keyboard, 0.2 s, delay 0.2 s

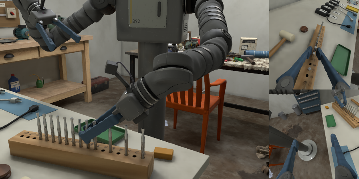R -270 116 976, 68 66 -31, -51 12 -85, 124. L -111 281 539, -77 63 12, 16 0 99, 15. Camera 367, 0 30 95, 100 0 0

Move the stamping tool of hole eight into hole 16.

L> r15 x15
